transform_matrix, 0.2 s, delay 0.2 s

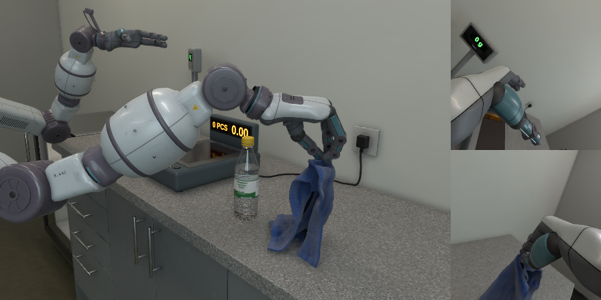R 1058 -577 232, 51 10 -85, 76 -51 40, 0, tips 22 47 154, 30 65 156, 6 62 152. L 777 162 448, 47 -88 -11, -88 -47 0, 119, tips 21 13 152, 30 -130 154, 6 -130 154. Camera 644 -1240 446, 28 92 -27, 96 -29 2
right matrix: 0.394 0.765 0.510 1.058 0.858 -0.505 0.095 -0.577 0.331 0.400 -0.855 0.232; gripper: 0.000; thumb: 0.022 0.047 0.154; index: 0.030 0.065 0.156; middle: 0.006 0.062 0.152
left matrix: 0.048 -0.881 0.472 0.777 -0.094 -0.474 -0.876 0.162 0.994 -0.002 -0.105 0.448; gripper: 0.119; thumb: 0.021 0.013 0.152; index: 0.030 -0.130 0.154; middle: 0.006 -0.130 0.154

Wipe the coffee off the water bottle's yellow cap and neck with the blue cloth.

right matrix: 0.586 0.595 0.550 1.075 0.665 -0.741 0.092 -0.597 0.463 0.312 -0.830 0.234; thumb: 0.026 0.081 0.138; index: 0.028 0.039 0.143; middle: 0.006 0.057 0.149
left matrix: 0.048 -0.881 0.471 0.777 -0.094 -0.474 -0.876 0.162 0.994 -0.002 -0.105 0.448
